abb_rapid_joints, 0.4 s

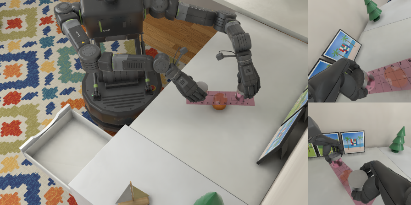R joints 112 -16 -88 62 -115 43 -97, 562 346 824, -16 61 -78, 94 33 6, 52, tips 15 13 124, 21 80 125, 4 79 126, -12 74 121, -28 75 109. L joints 81 72 -34 87 64 -82 12, 593 533 826, -1 9 -100, -99 -14 0, 51, tips 15 -13 125, 21 -79 125, 4 -79 125, -12 -73 122, -28 -74 109. Torso joints 81. Camera 1524 21 2121, -58 7 -81, 14 99 -1
T_ROB_R: MoveAbsJ [112.3,-16.0,-87.7,62.5,-114.7,42.7,-97.3], vmax, fine, tool0;
T_ROB_R: g_MoveTo 51.8;
T_ROB_R: Set_thumb [14.9,13.0,124.3];
T_ROB_R: Set_index [20.9,80.1,125.4];
T_ROB_R: Set_middle [3.5,79.4,125.6];
T_ROB_R: Set_ring [-12.3,73.9,121.4];
T_ROB_R: Set_little [-27.7,75.1,109.0];
T_ROB_L: MoveAbsJ [80.5,71.7,-34.3,86.9,64.5,-81.6,12.0], vmax, fine, tool0;
T_ROB_L: g_MoveTo 51.4;
T_ROB_L: Set_thumb [14.9,-12.7,124.5];
T_ROB_L: Set_index [21.0,-79.1,125.3];
T_ROB_L: Set_middle [3.6,-79.1,125.4];
T_ROB_L: Set_ring [-12.4,-72.7,121.8];
T_ROB_L: Set_little [-27.9,-74.3,109.2];
Set_torso [81.1];

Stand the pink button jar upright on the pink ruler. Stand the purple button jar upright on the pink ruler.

T_ROB_R: MoveAbsJ [112.3,-16.0,-88.6,62.5,-114.7,42.3,-97.0], vmax, fine, tool0;
T_ROB_R: g_MoveTo 37.3;
T_ROB_R: Set_thumb [15.4,32.9,121.3];
T_ROB_R: Set_index [20.2,69.2,124.3];
T_ROB_R: Set_middle [4.7,70.7,123.4];
T_ROB_R: Set_ring [-12.7,71.9,120.8];
T_ROB_R: Set_little [-27.7,75.8,109.0];
T_ROB_L: MoveAbsJ [79.5,72.0,-34.3,87.3,64.5,-80.6,12.4], vmax, fine, tool0;
T_ROB_L: g_MoveTo 36.8;
T_ROB_L: Set_thumb [16.0,-32.0,121.6];
T_ROB_L: Set_index [21.0,-67.5,124.4];
T_ROB_L: Set_middle [4.0,-71.6,123.6];
T_ROB_L: Set_ring [-12.5,-72.6,121.8];
T_ROB_L: Set_little [-27.8,-74.1,109.2];
